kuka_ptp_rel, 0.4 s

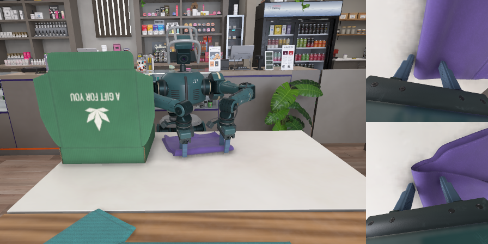R joints 96 11 -102 53 -73 92 -51, 561 -89 21, -16 0 -99, -99 -3 16, 55. L joints 92 16 -94 58 100 -95 -46, 555 106 22, -16 0 -99, -99 -3 16, 55. Torso joints 248. Base. Camera 1548 -240 472, -94 15 -30, 16 99 -2

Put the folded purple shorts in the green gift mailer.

R: PTP_REL {A1 -0.44, A2 -0.11, A3 -0.14, A4 -0.26, A5 -0.17, A6 -0.35, A7 -0.18}
L: PTP_REL {A1 0.48, A2 -0.20, A3 -1.96, A4 -0.26, A5 1.37, A6 1.24, A7 -0.33}
